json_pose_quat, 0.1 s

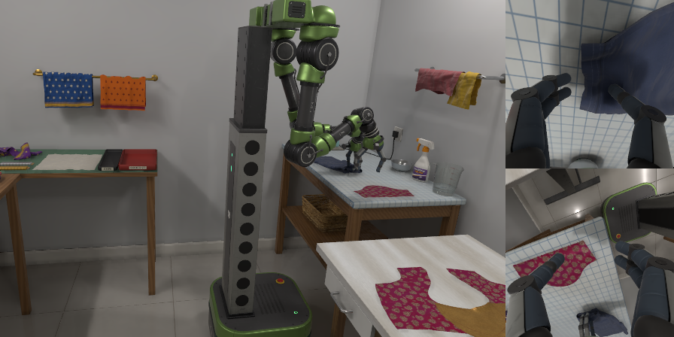R 410 -148 1003, -5 0 -100, -97 24 5, 75, tips 0 -47 145, 12 45 146, -12 45 147. L 547 245 889, 0 0 -100, -6 100 0, 55, tips 0 37 145, 12 -35 147, -12 -35 147. Base. Camera -485 -1635 1478, 23 93 -30, 97 -22 6
{"right": {"position": [0.410, -0.148, 1.003], "rotation": [0.021, 0.617, -0.787, -0.015], "gripper": 0.075, "thumb": [0.000, -0.047, 0.145], "index": [0.012, 0.045, 0.146], "middle": [-0.012, 0.045, 0.147]}, "left": {"position": [0.547, 0.245, 0.889], "rotation": [0.001, -0.030, 1.000, 0.002], "gripper": 0.055, "thumb": [0.000, 0.037, 0.145], "index": [0.012, -0.035, 0.147], "middle": [-0.012, -0.035, 0.147]}, "base": [0.000, 0.000, 0.000]}

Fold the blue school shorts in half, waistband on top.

{"left": {"position": [0.547, 0.253, 0.892], "rotation": [0.001, -0.030, 1.000, -0.004], "gripper": 0.054, "middle": [-0.012, -0.034, 0.147]}}
